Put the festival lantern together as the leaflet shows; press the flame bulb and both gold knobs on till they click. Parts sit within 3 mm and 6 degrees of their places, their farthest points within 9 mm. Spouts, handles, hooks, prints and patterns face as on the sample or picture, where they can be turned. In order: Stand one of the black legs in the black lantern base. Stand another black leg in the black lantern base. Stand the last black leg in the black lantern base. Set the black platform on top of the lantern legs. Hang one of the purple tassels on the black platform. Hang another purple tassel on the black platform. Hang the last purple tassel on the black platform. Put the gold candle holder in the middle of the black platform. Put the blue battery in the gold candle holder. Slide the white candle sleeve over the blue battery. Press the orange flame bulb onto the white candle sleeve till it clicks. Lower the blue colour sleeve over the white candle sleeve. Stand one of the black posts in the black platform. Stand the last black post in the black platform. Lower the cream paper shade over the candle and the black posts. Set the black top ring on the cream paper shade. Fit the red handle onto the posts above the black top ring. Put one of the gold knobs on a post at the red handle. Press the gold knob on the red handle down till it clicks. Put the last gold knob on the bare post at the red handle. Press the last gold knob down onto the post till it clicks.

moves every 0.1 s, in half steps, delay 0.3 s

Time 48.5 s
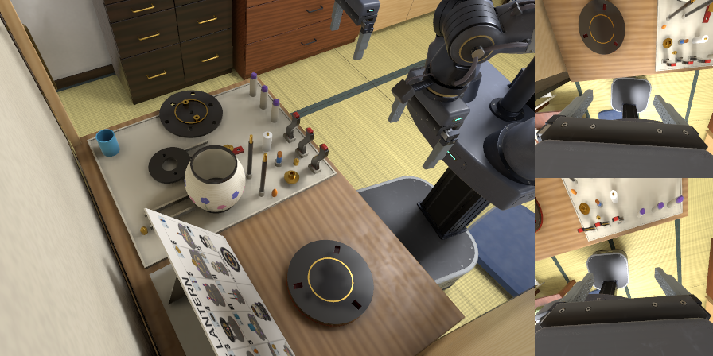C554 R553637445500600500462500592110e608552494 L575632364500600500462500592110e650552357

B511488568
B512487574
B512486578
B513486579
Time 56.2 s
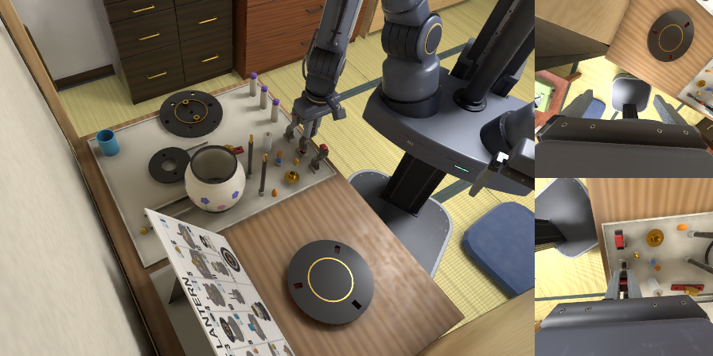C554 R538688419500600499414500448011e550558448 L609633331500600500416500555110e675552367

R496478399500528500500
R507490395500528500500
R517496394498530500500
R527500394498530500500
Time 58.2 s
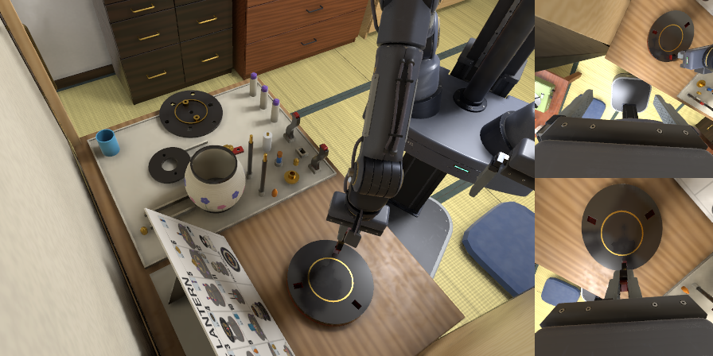C554 R553687342500600500404500529011e560574398 L609633331500600500416500555110e676552367

R501500504
hold
R501498504
hold
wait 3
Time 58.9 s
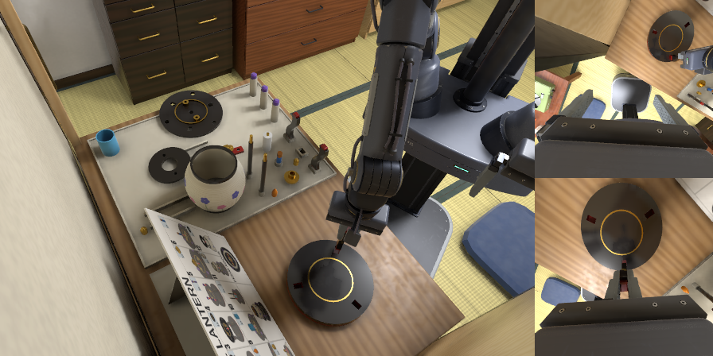C554 R553687342500600500404500529011e560574399 L609633331500600500416500555110e676552367

hold
R500508500
R500516500498502500500
R500518500
R500518502
R500516502
R500514502
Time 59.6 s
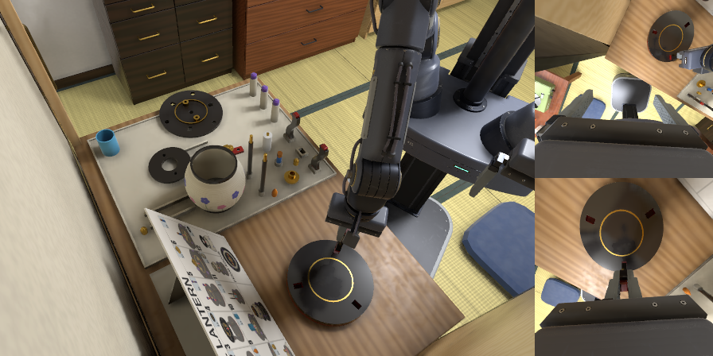C554 R553689342500600500404500529011e560575397 L609633330500600500416500555110e676552367

hold
hold
R502508502
hold
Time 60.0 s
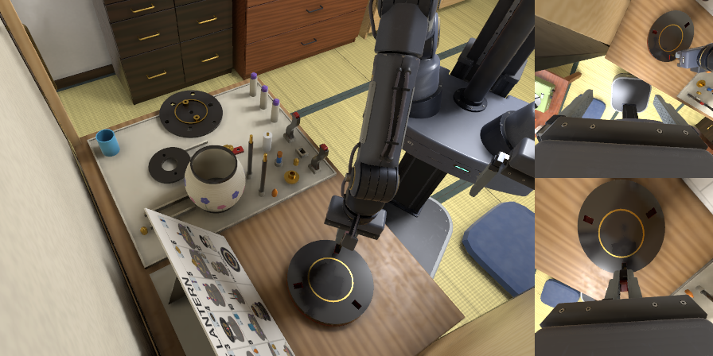C554 R553691342500600500404500529011e560576396 L610633331500600500416500555110e675552367

R502510502
R503516506
R503526508
R504532510
R504532512
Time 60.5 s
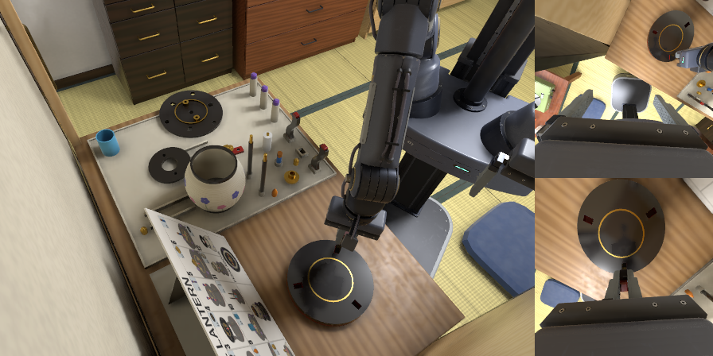C554 R553691342500600500404500529011e560576396 L609633331500600500416500555110e675552367

R504530512
R504528512
R504522510
R503516508
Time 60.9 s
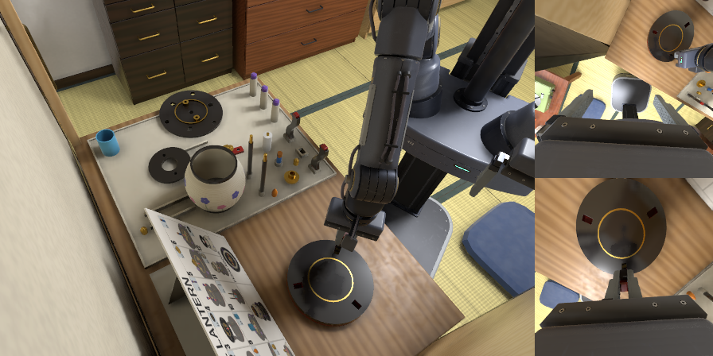C554 R553693342499600498404500529012e560577395 L610633331500600500416500555110e675552367

R503510506
R503504504
hold
hold
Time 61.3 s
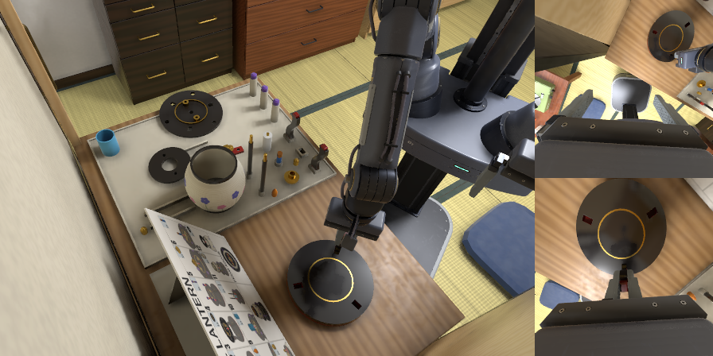C554 R553693342500600498404500529011e560577396 L609633330500600500416500555110e675552366

R503504506502500500510
R503504506502500500508
hold
hold
hold
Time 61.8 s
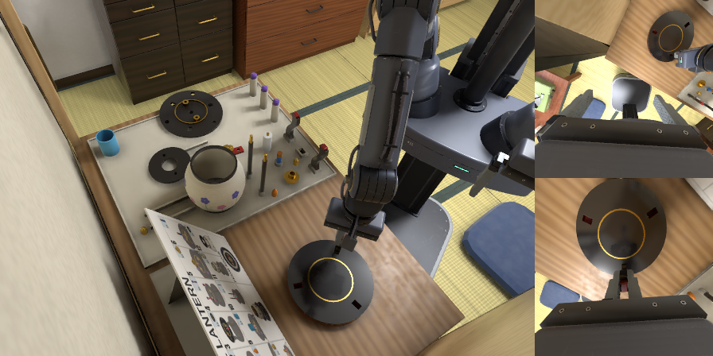C554 R553693342500600499404500529012e560577396 L609633331500600500416500555110e676552367

hold
hold
hold
R500484500
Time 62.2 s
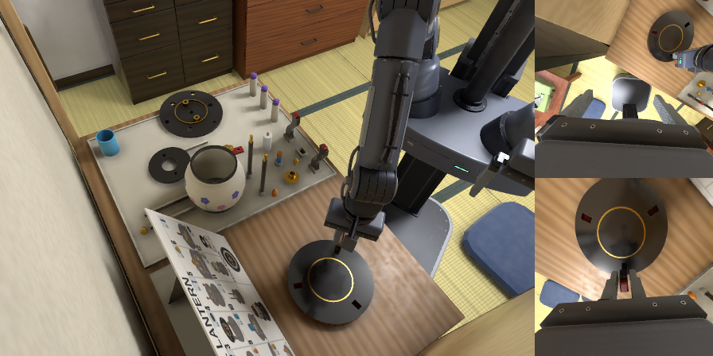C554 R554694343500600500404500529019e560577395 L609632331500600500416500555110e676552367

R500466500
R500442502500498500500
R501428508500494500500
R499432529500482500500
R495448556500470500510
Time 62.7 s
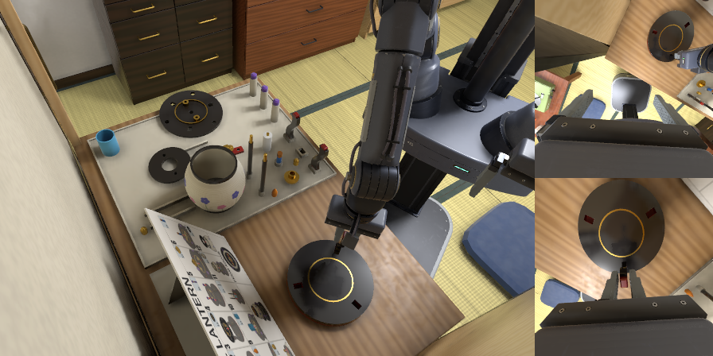C554 R553689342500600500404500529019e560575397 L609633330500600500416500555110e676552367

R491470583500466500500
R490486599500466500500
R491494605502466500500
R491496607502466500500
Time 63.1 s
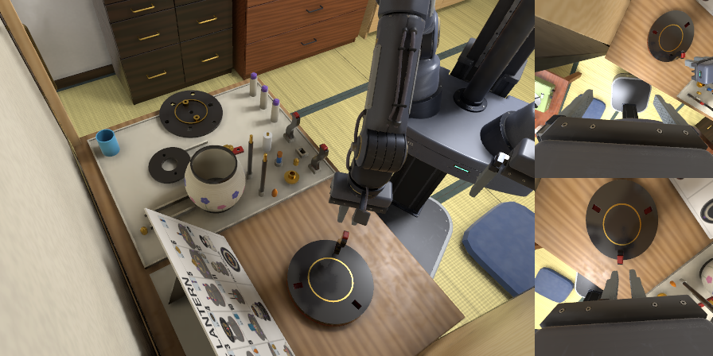C554 R552676353500600499401500511019e559565411 L609633331500600500416500555110e676552367

R491496607500466500500
R491496605500466500500
R489496605502466500500
R491496605502466502500
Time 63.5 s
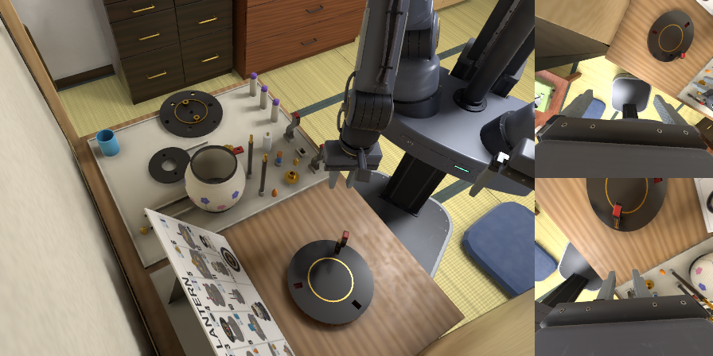C554 R550675372500600499401500489029e557560423 L609633331500600500416500555110e676552367

R491498603500466502500
R493504590500470500500
R495516566502474500500
R498528535502480500500
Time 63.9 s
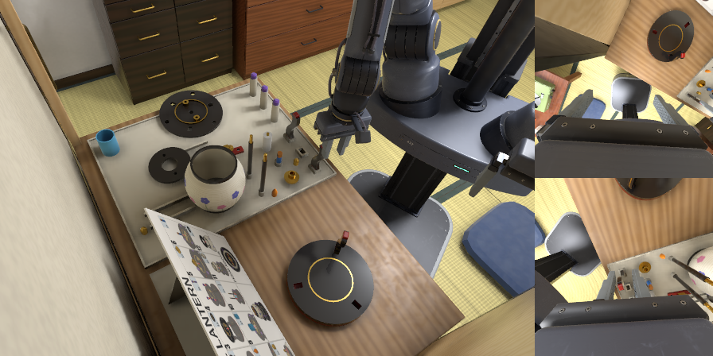C554 R548675394500600500407500465029e557555441 L609633331500600500416500555110e675552367

R500526512500486500500
R501518504500492500500
hold
hold
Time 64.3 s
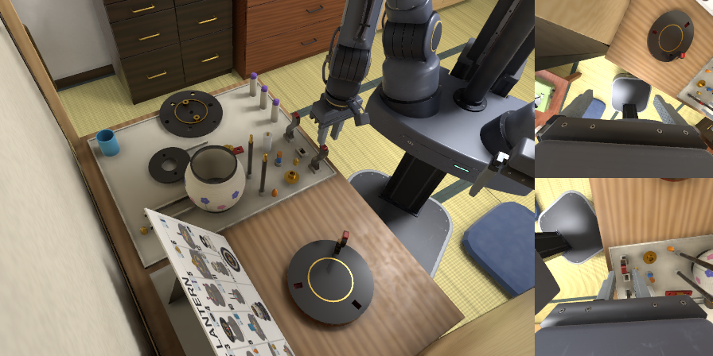C554 R547680406500600500415500448029e556555447 L609633330500600500416500555110e675552367

hold
hold
hold
R502500500
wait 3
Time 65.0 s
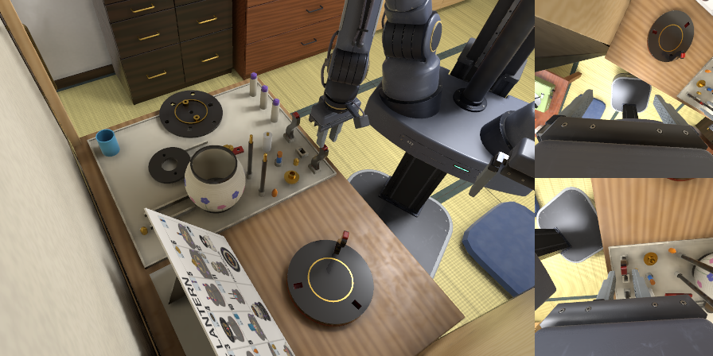C554 R547680406500600500415500447029e556555446 L609633331500600500416500555110e675552367

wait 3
R500514500
R500532500
R502548500
R502552502
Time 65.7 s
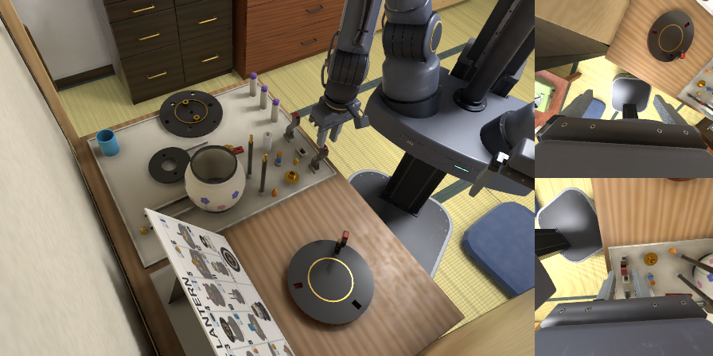C554 R547681406500600500415500447029e555555446 L609633331500600500416500555110e675552367

R502544502
R502528502
R502514502
hold
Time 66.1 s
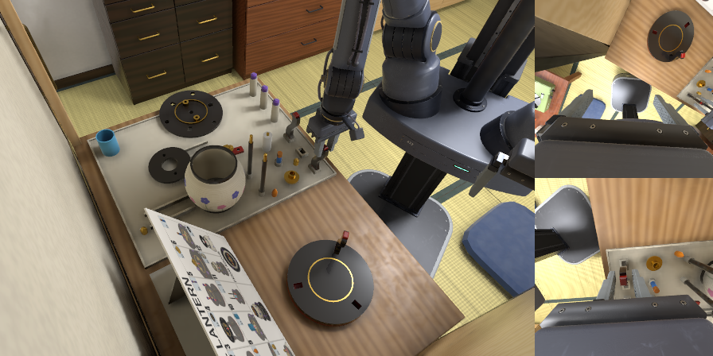C554 R547692405500600500415500447029e550560434 L609633330500600500416500555110e675552367

hold
R500498502500500500471
hold
hold
hold
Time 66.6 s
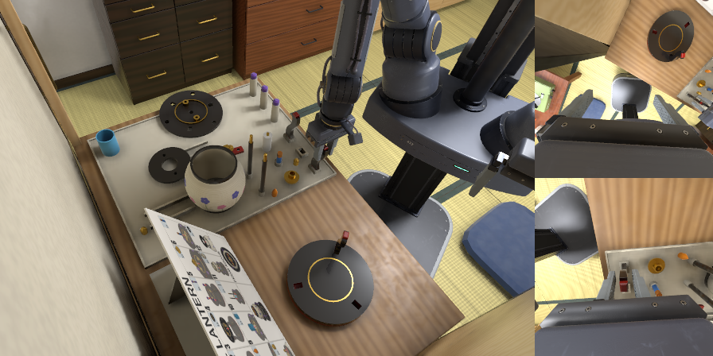C554 R547694405500600500415500447029e549561432 L609633331500600500416500555110e675552367

hold
hold
hold
hold
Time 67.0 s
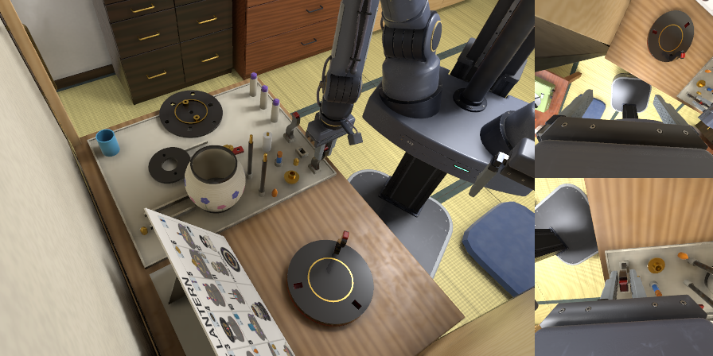C554 R547694405500600500415500447012e549561432 L609633331500600500416500555110e675552367

R502486500
R502474500
R502464500500494502500
R501460494500486500500
R497460470500478500500
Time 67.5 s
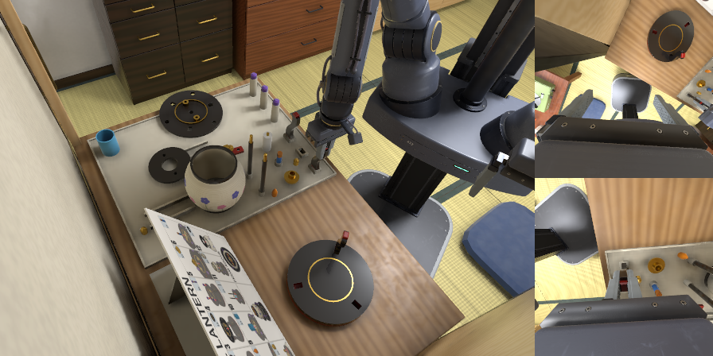C554 R547692405500600500415500447011e550560435 L609633331500600500416500555110e675552367

R491468445500470500500
R487480421500464500500
R485492407500462500500
R484496403500462500500
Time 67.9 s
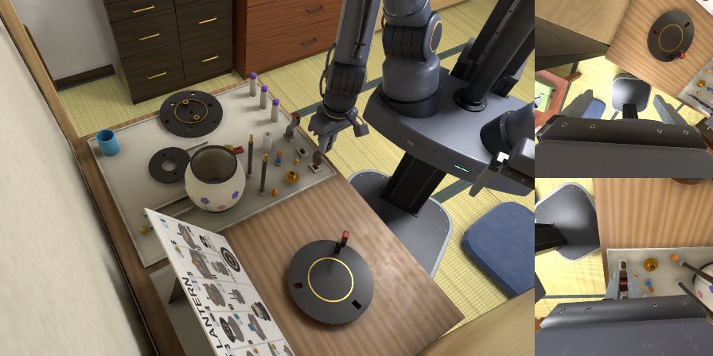C554 R547685403500600500420500440011e552558440 L609632331500600500416500555110e675552367

R485496399498462500500
R486496401498464500500
R483496399498462500500
R484496401498462500500
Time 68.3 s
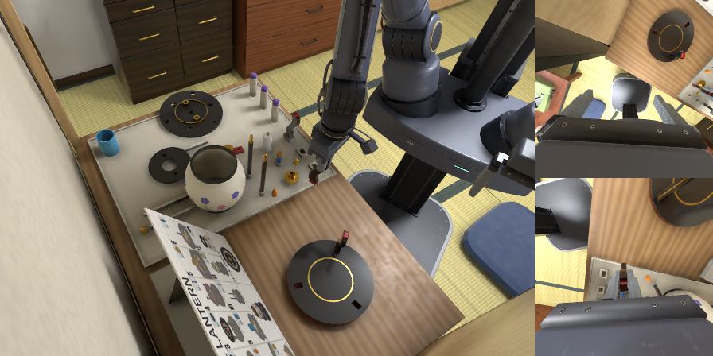C554 R543682382500600501442501418011e547564429 L609633330500600500416500555110e675552367

R483496399498462500500
R484496401500462502500
R484496401500462502500
R485494399498462500500
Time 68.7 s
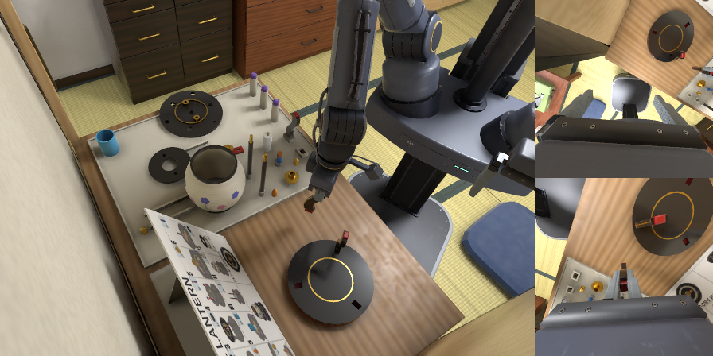C554 R539682360500600500467500406011e543572417 L609633331500600500416500555110e676552367

R484496401498462500500
R485500409498464500500
R486506417498464500500
R491516443498470500500
